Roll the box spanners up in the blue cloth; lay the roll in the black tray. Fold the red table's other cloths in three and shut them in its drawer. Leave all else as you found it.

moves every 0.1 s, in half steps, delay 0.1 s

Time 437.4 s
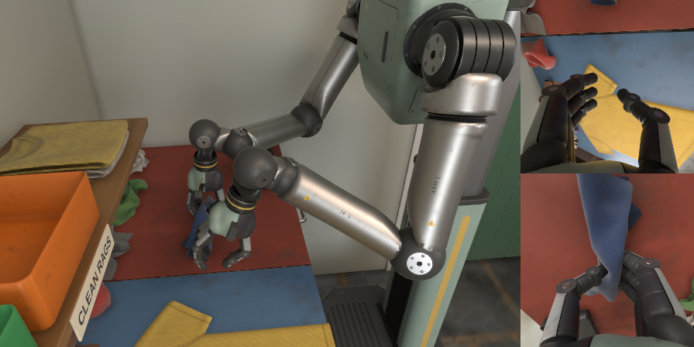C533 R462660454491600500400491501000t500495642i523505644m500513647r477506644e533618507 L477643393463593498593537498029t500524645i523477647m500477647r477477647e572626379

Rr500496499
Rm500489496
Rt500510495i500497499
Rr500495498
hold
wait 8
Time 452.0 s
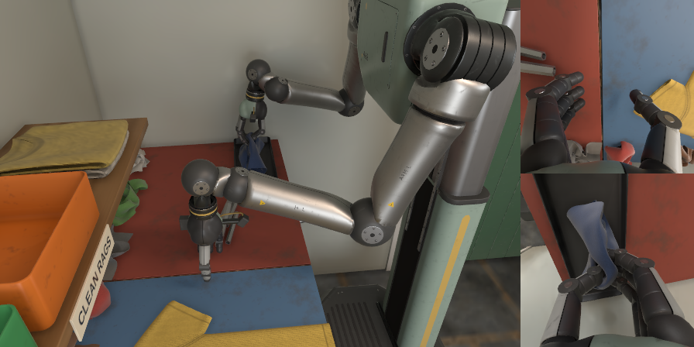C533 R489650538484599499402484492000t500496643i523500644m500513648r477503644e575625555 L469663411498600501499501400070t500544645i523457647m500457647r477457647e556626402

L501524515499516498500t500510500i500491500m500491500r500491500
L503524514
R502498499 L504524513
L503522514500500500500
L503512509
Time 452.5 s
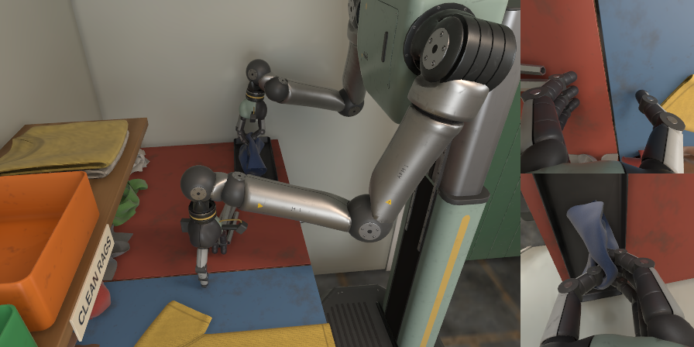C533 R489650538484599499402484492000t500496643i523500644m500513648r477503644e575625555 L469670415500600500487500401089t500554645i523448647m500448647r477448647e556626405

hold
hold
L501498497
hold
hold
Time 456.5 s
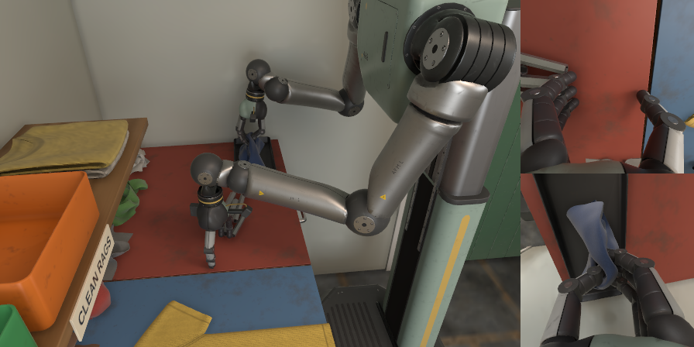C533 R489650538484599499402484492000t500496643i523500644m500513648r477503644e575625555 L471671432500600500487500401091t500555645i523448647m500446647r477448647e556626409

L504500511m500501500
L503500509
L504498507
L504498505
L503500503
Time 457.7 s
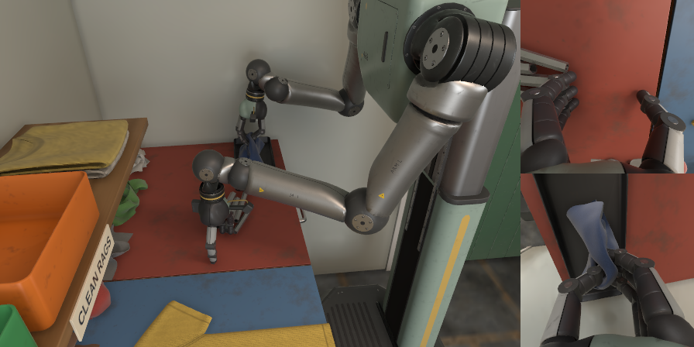C533 R489650538484599499402484492000t500496643i523500644m500513648r477503644e575625555 L472671435500600500487500401090t500555645i523447647m500447647r477447647e556626410

L498486488500498500500t500501500i500499500m500498500r500498500
L498484488500494500500m500499500r500499500e488496489
L497486492500486500500t500502500i500498500m500498500r500498500
L497488497500478500500t500501500i500499500m500499500r500499500
L496490499500474500500t500502500i500498500m500498500r500498500
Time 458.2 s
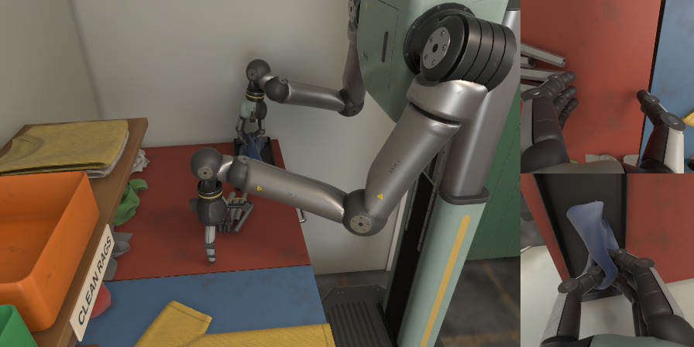C533 R489650538484599499402484492000t500496643i523500644m500513648r477503644e575625555 L471668433500600500494500400092t500556645i523446647m500446647r477446647e554625408

L496492501499472503500t500501500i500499500m500499500r500499500
L497494503500472500500t500502500i500498500m500498500r500498500
L497492503500472500500t500501500i500499500m500499500r500499500
L497492503500472500500t500502500i500498500m500498500r500498500
L496494501500472500500i500499500m500499500r500499500
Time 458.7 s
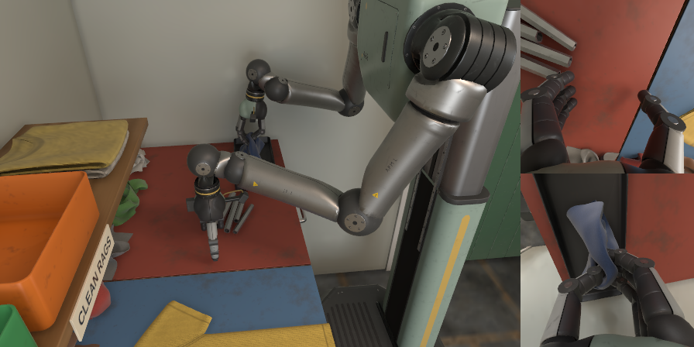C533 R489650538484599499402484492000t500496643i523500644m500513648r477503644e575625555 L469666434500600500518500402095t500557645i523444647m500444647r477444647e552624407

L497494503500474500500i500498500m500498500r500498500
L497494503501472502500i500499500m500499500r500499500
L497494503501472502500t500502499i500498499r500498499
L497494505500474500500i500499499r500499499
L496496508500472500500i500499500m500498500
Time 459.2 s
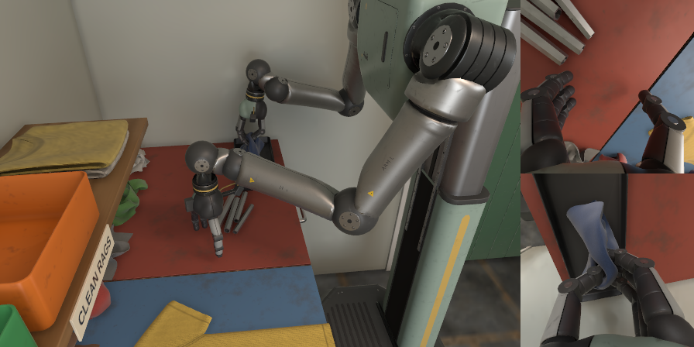C533 R489650538484599499402484492000t500496643i523500644m500513648r477503644e575625555 L468665435499600500546500411098t500559645i523443647m500443647r477442647e548623407

L497500509500472500500m500499500
L497502509500472500500t500501500i500499500m500498500r500499500
L497502511500472500500i500501500m500500499r500500501
L499502511501474502500t500502500i500499499m500498499r500498500
L499502511501472502500t500500501i500499500m500500499r500500501
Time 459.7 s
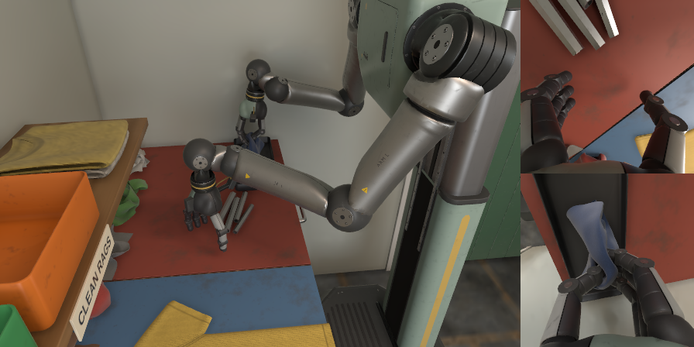C533 R489650538484599499402484492000t500496643i523500644m500513648r477503644e575625555 L466665437500600499565499424101t500560645i523442647m500441647r477441647e546622408

L497502511502472499500t500501500i500498500m500498500r500499500
L497502511502474499500t500499500i500500501m500500501r500501500
L497502511500472500500t500501500i500499500m500498501r500498500
L497502511500472500500i500501500m500501500r500499500
L499502509500472500500t500502500i500498500m500499500r500498500
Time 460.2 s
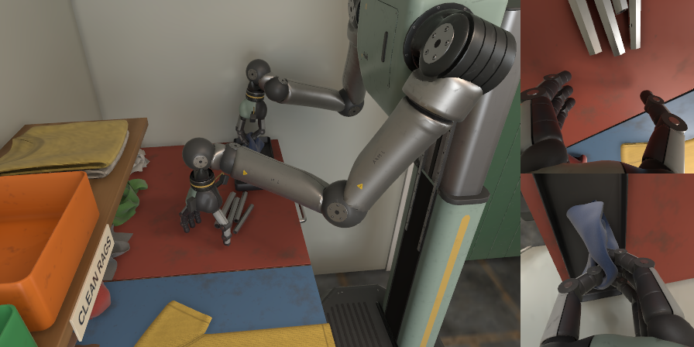C533 R489650538484599499402484492000t500496643i523500644m500513648r477503644e575625555 L465667441500600500584500446104t500561645i523440647m500440647r477440647e543620410

L499502509501474502500t500501500i500499500
L499502511501472502500t500502500i500498500m500498500r500498500
L497504511500472500500
L497506511500476500500t500501500
L502510512500484500500
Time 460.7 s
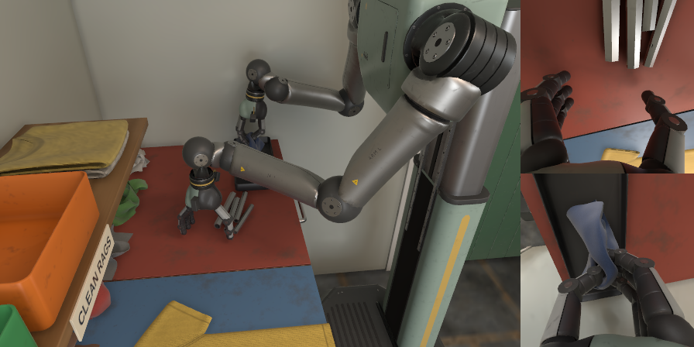C533 R489650538484599499402484492000t500496643i523500644m500513648r477503644e575625555 L464668444500600500595500468107t500563645i523439647m500439647r477439647e542619412

L505514509500492500500
L504516507
L504510505
hold
hold
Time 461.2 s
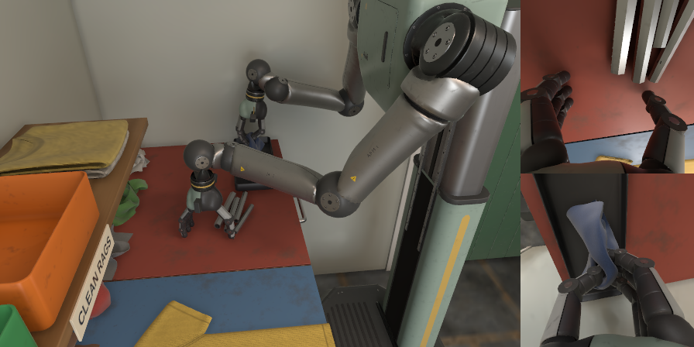C533 R489650538484599499402484492000t500496643i523500644m500513648r477503644e575625555 L465671447500600499597500475107t500563645i523439647m500439647r477438647e542619416

hold
Le489492506
Le482488508
L500498500e480486509
L502498499500498500500e480486509
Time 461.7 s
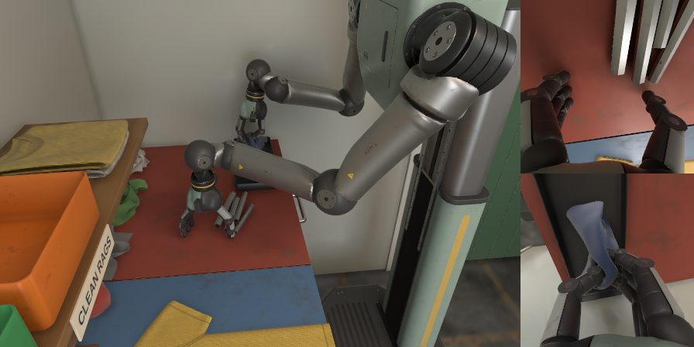C533 R489650538484599499402484492000t500496643i523500644m500513648r477503644e575625555 L464672447500600500597500475107t500563645i523439647m500439647r477438647e541618416

Le480486509
Le480486509
L503498501
L503498503
L504498507
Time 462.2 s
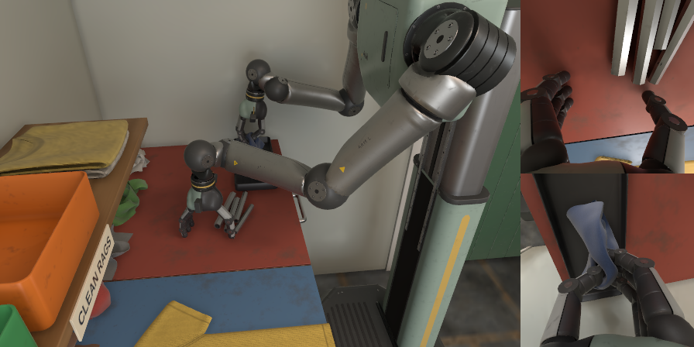C533 R489650538484599499402484492000t500496643i523500644m500513648r477503644e575625555 L464672447500600500597500476107t500563645i523439647m500439647r477438647e536615418

L507498508
L508498510
L505498509e508504504
L505498509
L507498508
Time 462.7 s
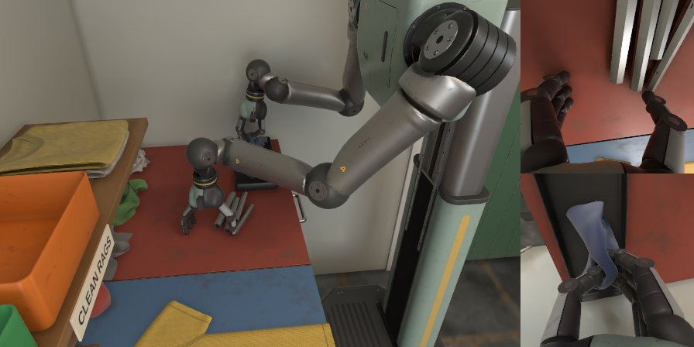C533 R489650538484599499402484492000t500496643i523500644m500513648r477503644e575625555 L465672450500600500597500476107t500563645i523439647m500439647r477438647e537615418

L508498510
L507498508
L507498508
L505498509e508504506
L506498511503498501500
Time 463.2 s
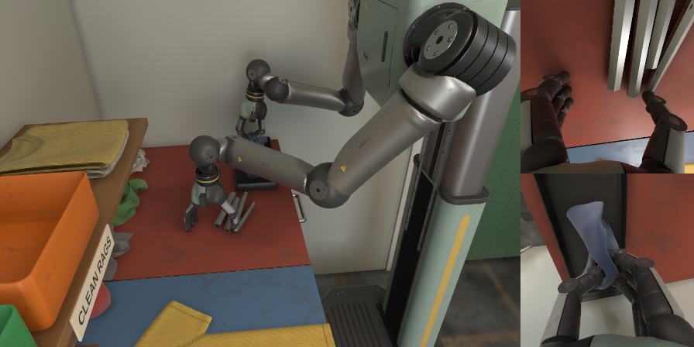C533 R489650538484599499402484492000t500496643i523500644m500513648r477503644e575625555 L467671453500600500597500476107t500563645i523439647m500439647r477438647e538616419

L506498506
L508498499
L511498494
L513498496
L514498497
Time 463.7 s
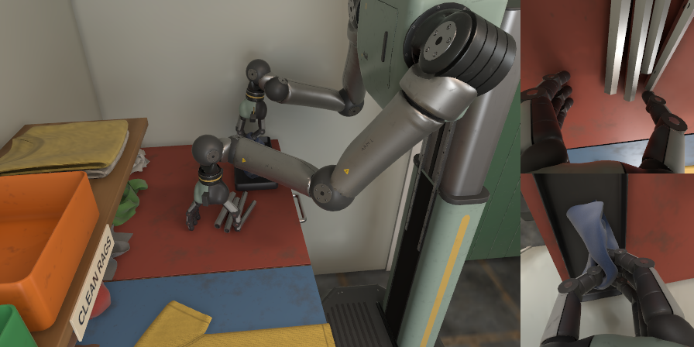C533 R489650538484599499402484492000t500496643i523500644m500513648r477503644e575625555 L468671454499600500597501477107t500563645i523439647m500439647r477438647e540617419

L513498500
L513498500
L513498500
L513498500
L511498503
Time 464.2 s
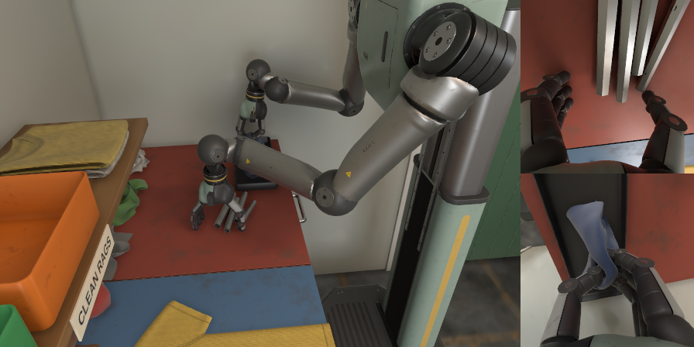C533 R489650538484599499402484492000t500496643i523500644m500513648r477503644e575625555 L471671454499600500597501477107t500563645i523439647m500439647r477438647e541618416

L510498505
L509498508
L509498508
L508498510
L507498508
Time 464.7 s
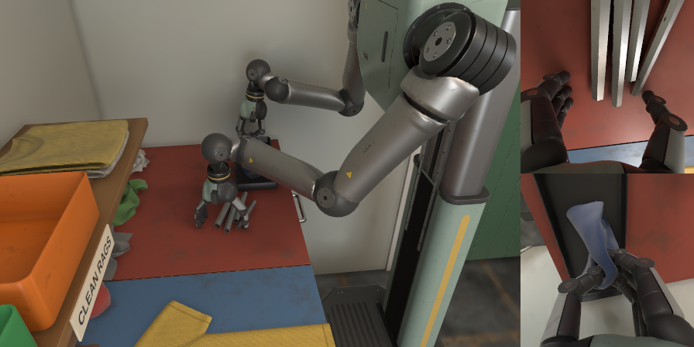C533 R489650538484599499402484492000t500496643i523500644m500513648r477503644e575625555 L474671457499600501597501477107t500563645i523439647m500439647r477438647e542619416

L507498508
L505498509
L506498511
L508498510
L507498508
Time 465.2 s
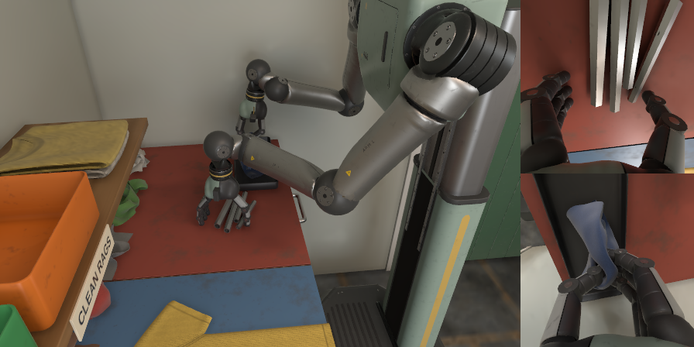C533 R489650538484599499402484492000t500496643i523500644m500513648r477503644e575625555 L475671460499600501597501477107t500563645i523439647m500439647r477438647e542619417

L507498508
L507498508
L507498508e492494509
L507498508
L505498509
